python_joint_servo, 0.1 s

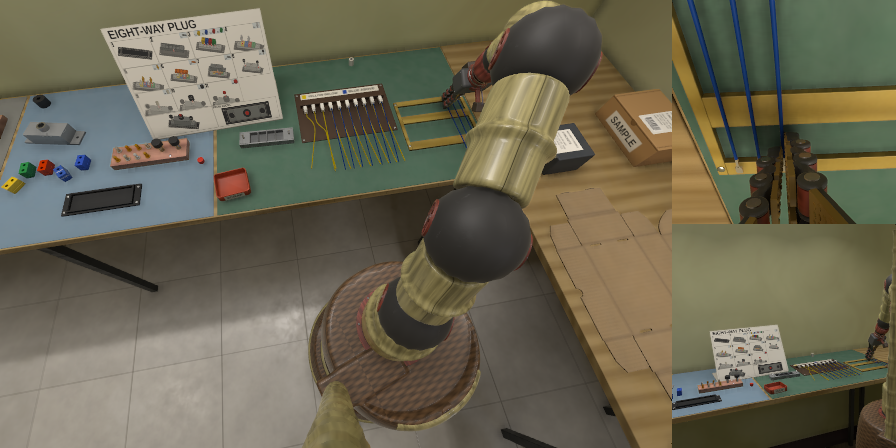R joints 52 16 42 70 30 32 -57, 539 -535 26, 44 -14 -88, 31 95 0, 1. Torso joints 29. Base. Camera 29 158 737, 37 -20 -91, -47 -88 0
arm.servo_j([0.911, 0.279, 0.736, 1.220, 0.525, 0.555, -0.996])
arm.gripper.move(0.001)
torso.move(0.029)
base.move(0.000, 0.000, 0.000)

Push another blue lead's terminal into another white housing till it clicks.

arm.servo_j([0.911, 0.274, 0.732, 1.223, 0.518, 0.558, -0.990])
arm.gripper.move(0.000)
